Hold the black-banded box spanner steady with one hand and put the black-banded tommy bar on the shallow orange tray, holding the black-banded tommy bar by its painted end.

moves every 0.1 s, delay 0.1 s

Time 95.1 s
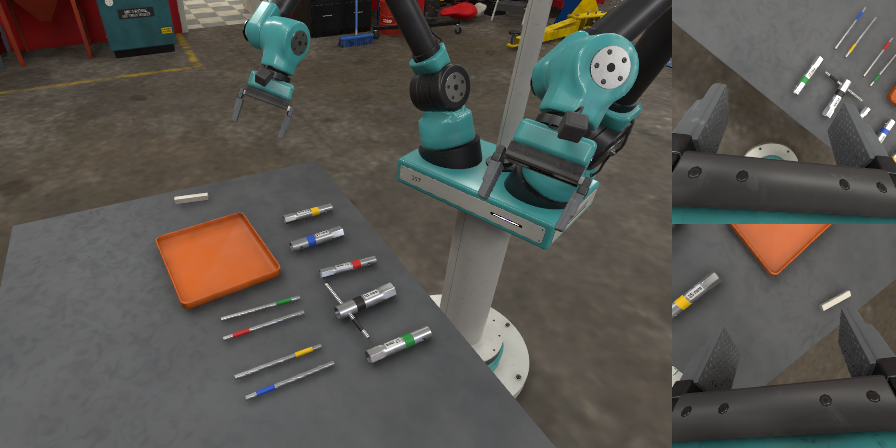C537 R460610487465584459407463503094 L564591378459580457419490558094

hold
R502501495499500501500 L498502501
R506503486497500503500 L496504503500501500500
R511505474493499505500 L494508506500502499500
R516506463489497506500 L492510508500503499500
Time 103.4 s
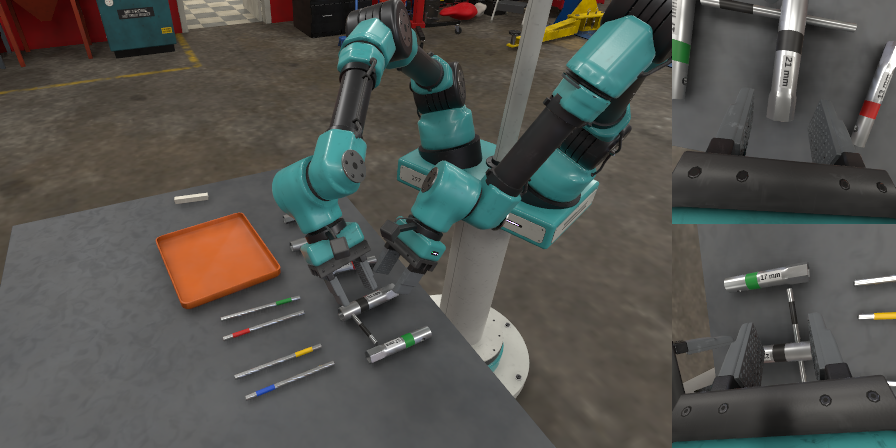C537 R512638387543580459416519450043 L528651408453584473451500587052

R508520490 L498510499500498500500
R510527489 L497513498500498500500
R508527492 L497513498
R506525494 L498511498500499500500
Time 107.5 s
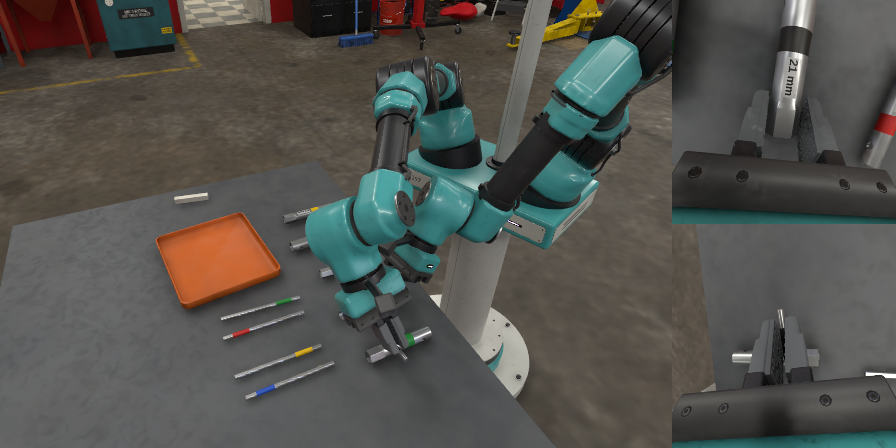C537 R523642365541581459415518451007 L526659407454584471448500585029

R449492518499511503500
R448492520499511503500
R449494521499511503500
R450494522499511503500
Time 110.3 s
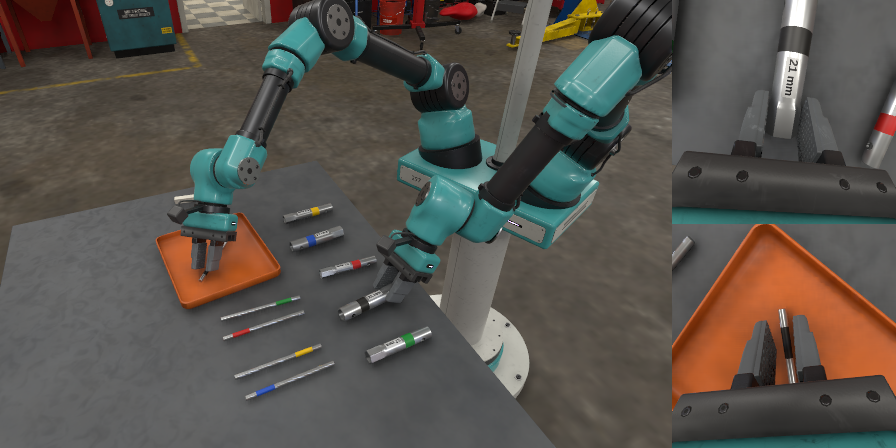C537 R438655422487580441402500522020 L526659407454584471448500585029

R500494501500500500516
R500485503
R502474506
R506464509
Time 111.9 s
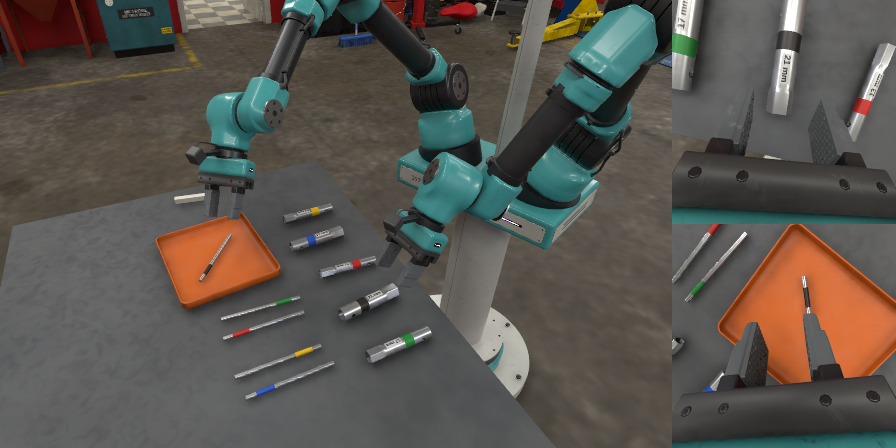C537 R448631433487580441402500522036 L529646409453584471448500585053

L521473517
L518482514
L510491509
L504496504
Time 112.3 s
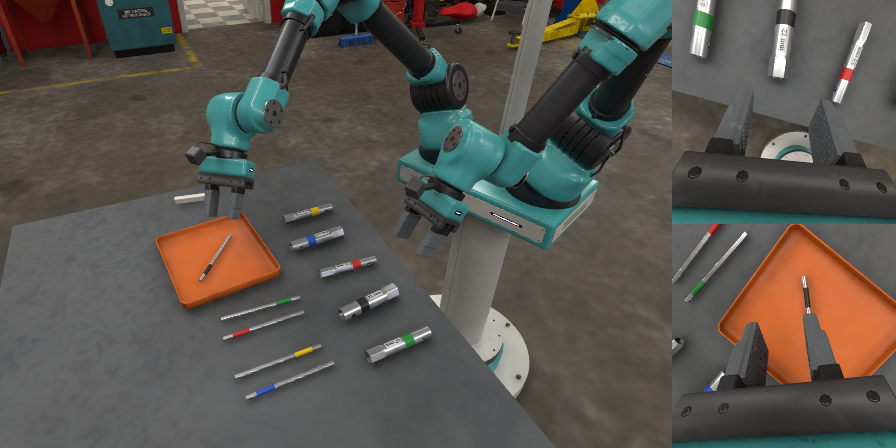C537 R448631433487580441402500521036 L538635416454584471448500585053

hold
hold
hold
hold
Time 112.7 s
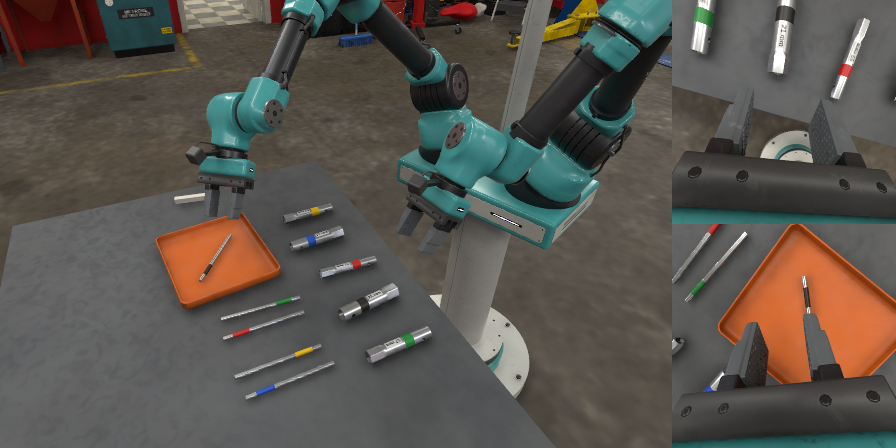C537 R448631433487580441402500522036 L538635416454584471448500585053

hold
hold
hold
hold
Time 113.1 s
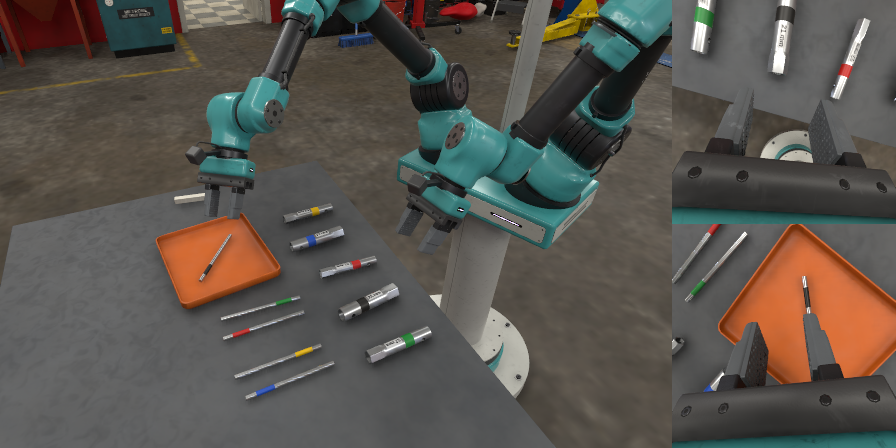C537 R448631433487580441402500522036 L538635416454584471448500585053

done
